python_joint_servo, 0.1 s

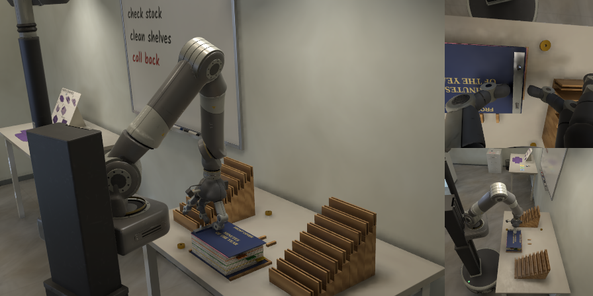R joints 41 37 46 133 -55 38 -45, 427 18 88, -7 6 -100, 25 97 4, 31, tips 0 -28 158, 30 124 157, 0 26 160, -30 125 157. Torso joints 806. Base. Camera -777 -1152 861, 71 64 -28, 66 -75 -6
arm.servo_j([0.724, 0.644, 0.805, 2.313, -0.954, 0.658, -0.788])
arm.gripper.move(0.031)
arm.move_thumb(0.000, -0.028, 0.158)
arm.move_index(0.030, 0.124, 0.157)
arm.move_middle(0.000, 0.026, 0.160)
arm.move_ring(-0.030, 0.125, 0.157)
torso.move(0.806)
base.move(0.000, 0.000, 0.000)

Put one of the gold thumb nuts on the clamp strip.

arm.servo_j([0.741, 0.629, 0.826, 2.315, -0.938, 0.673, -0.807])
arm.move_thumb(0.000, -0.029, 0.158)
arm.move_ring(-0.030, 0.124, 0.158)
